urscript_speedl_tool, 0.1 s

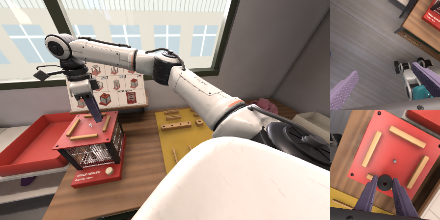R -285 303 359, 1 100 -1, -47 1 88, 34. L -448 113 -149, 0 100 0, 63 0 78, 128. Base. Head -51 37. Camera 587, 0 60 80, 100 0 0

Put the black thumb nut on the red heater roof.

speedl(in_tool([0.175, 0.052, -0.010, 0.01, -0.02, -0.57]), a=5) # right
rq_move(207) # right
speedl(in_tool([0.000, 0.000, 0.000, 0.00, 0.00, 0.00]), a=5) # left
rq_move(0) # left
set_base([0.000, 0.000, 0.00])
set_head([0.00, 0.00])
